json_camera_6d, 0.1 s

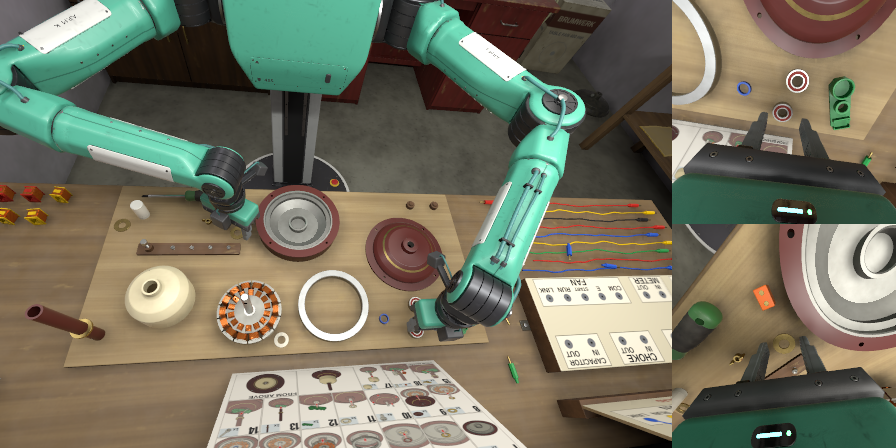R -235 13 726, -15 50 86, 89 44 -11, 46. L 186 213 645, -15 50 85, 98 0 17, 47. Base. Camera 694, 15 -49 -86
{"right": {"position": [-0.235, 0.013, 0.726], "rotation": [0.431, -0.747, 0.506, 0.891, 0.443, -0.106], "gripper": 0.046}, "left": {"position": [0.186, 0.213, 0.645], "rotation": [-0.085, -0.867, 0.491, 0.985, 0.001, 0.173], "gripper": 0.047}, "base": [0.000, 0.000, 0.000]}

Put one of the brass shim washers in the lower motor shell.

{"right": {"position": [-0.236, 0.015, 0.732], "rotation": [0.432, -0.747, 0.506, 0.890, 0.443, -0.106], "gripper": 0.046}, "left": {"position": [0.186, 0.213, 0.645], "rotation": [-0.085, -0.867, 0.491, 0.985, 0.001, 0.173], "gripper": 0.047}, "base": [0.000, 0.000, 0.000]}
